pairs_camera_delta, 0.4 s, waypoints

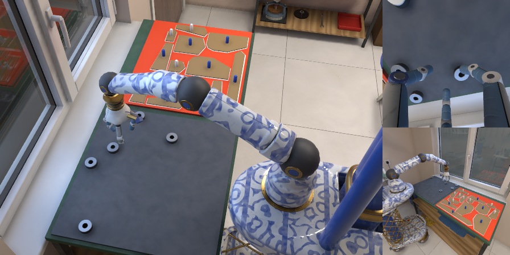R -255 17 1465, 1 63 78, -83 44 -34, 61, tips 0 -38 146, 34 19 146, -33 19 146. Base. Camera 1233, 0 -62 -78

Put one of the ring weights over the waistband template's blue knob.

position x=-40 y=+23 z=-19 rotation rx=-0.4 ry=+1.2 rz=+0.5 grip=+1 thumb thumb_x=+0 thumb_y=+0 thumb_z=+0 index index_x=+0 index_y=+0 index_z=+0 middle middle_x=+0 middle_y=+0 middle_z=+0 | base forward=+0 left=+0 turn_left=+0.0
